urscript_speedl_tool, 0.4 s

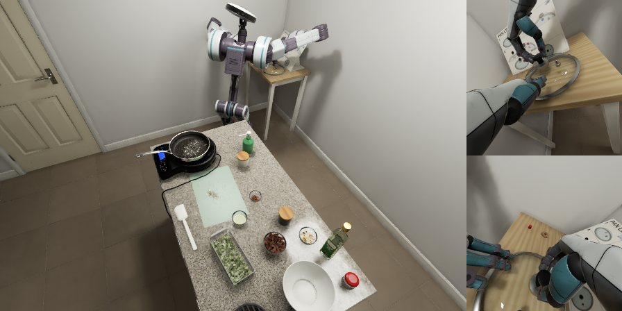R 447 1185 2468, -1 100 -1, -19 1 98, 31, tips 19 31 153, 34 82 154, 8 84 154. L 269 1268 2371, 3 100 3, -65 4 -76, 35, tips 72 -128 91, 38 -177 119, 6 -189 126. Base. Camera 2128, 1 73 68, 100 -1 0

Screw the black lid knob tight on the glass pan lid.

speedl(in_tool([-0.003, 0.000, -0.003, 0.00, -0.01, 1.57]), a=5) # right
rq_move(220) # right
set_thumb([0.000, 0.000, 0.000]) # right
set_index([0.000, 0.000, 0.000]) # right
set_middle([0.000, 0.000, 0.000]) # right
speedl(in_tool([0.000, 0.000, 0.000, 0.00, 0.00, 0.00]), a=5) # left
rq_move(186) # left
set_thumb([0.000, 0.000, 0.000]) # left
set_index([0.000, 0.000, 0.000]) # left
set_middle([0.001, -0.003, -0.003]) # left
set_base([0.000, 0.000, 0.000])
